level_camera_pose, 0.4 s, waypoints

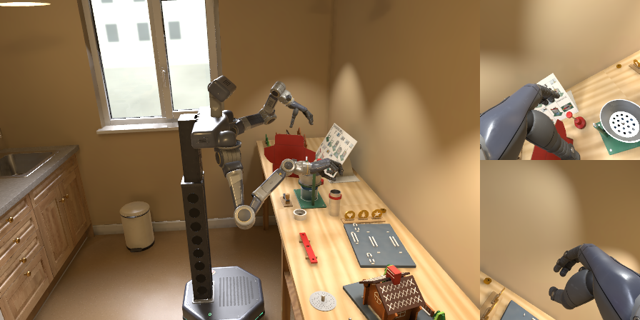R 421 671 1459, 75 66 -6, 66 -74 8, 26, tips 15 26 124, 24 67 125, 6 67 125, -10 41 66, -21 39 60. L 321 534 1861, 7 100 -6, -99 6 -15, 96, tips 15 12 123, 21 -106 124, 4 -106 125, -13 -107 122, -28 -104 102. Base. Camera 942, -1 37 93, 100 4 0
R605668615575566494566426508026t500500500i500500500m500500500r500500500l500500500 L580634715507600494401506485096t500500500i500500500m500500500r500500500l500500500 B500500500

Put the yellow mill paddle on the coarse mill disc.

R605668613575566494566426507026t500501500i499499500 L580633714507600494401506485096 B500415498
